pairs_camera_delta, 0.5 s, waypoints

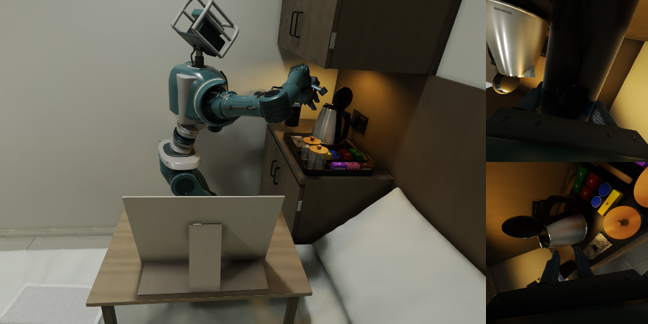R 310 -248 1280, 47 40 78, -41 89 -20, 28. L 290 -317 1592, 99 11 -3, 8 -46 89, 77. Base. Camera 1494, 7 -89 -45

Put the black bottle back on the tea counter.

R: position x=+81 y=-25 z=+1 rotation rx=+16.4 ry=+16.8 rz=-2.1 grip=-28 | L: position x=+88 y=-26 z=+94 rotation rx=+0.7 ry=-9.9 rz=-5.1 grip=-9 | base forward=+0 left=+0 turn_left=+0.0
